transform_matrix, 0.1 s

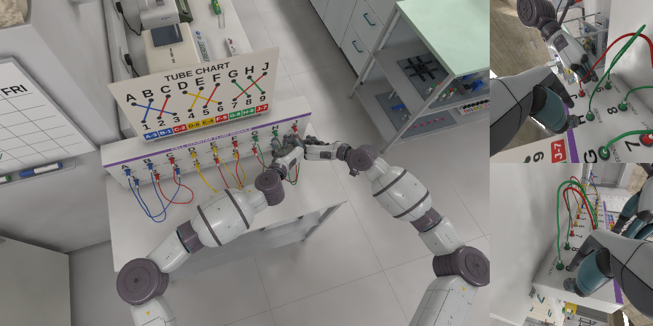R 936 -363 983, 88 3 -47, -1 100 5, 8, tips 21 37 153, 23 78 155, 9 54 92. L 912 -242 1081, 94 -2 -34, 0 100 -6, 8, tips 21 -38 153, 24 -78 155, 9 -54 93. Base. Camera 427 47 2002, 42 -13 -90, -29 -96 0
right matrix: -0.471 -0.010 0.882 0.936 0.035 0.999 0.030 -0.363 -0.881 0.045 -0.471 0.983; gripper: 0.008; thumb: 0.021 0.037 0.153; index: 0.023 0.078 0.155; middle: 0.009 0.054 0.092
left matrix: -0.344 -0.001 0.939 0.912 -0.056 0.998 -0.020 -0.242 -0.937 -0.059 -0.343 1.081; gripper: 0.008; thumb: 0.021 -0.038 0.153; index: 0.024 -0.078 0.155; middle: 0.009 -0.054 0.093
base: 0.000 0.000 0.000

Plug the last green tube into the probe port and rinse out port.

right matrix: -0.475 -0.012 0.880 0.927 0.035 0.999 0.033 -0.383 -0.879 0.047 -0.474 1.028; gripper: 0.007; thumb: 0.021 0.038 0.154; middle: 0.008 0.054 0.093
left matrix: -0.347 -0.001 0.938 0.906 -0.055 0.998 -0.019 -0.242 -0.936 -0.058 -0.346 1.089; thumb: 0.021 -0.037 0.153; index: 0.023 -0.078 0.155; middle: 0.009 -0.054 0.092
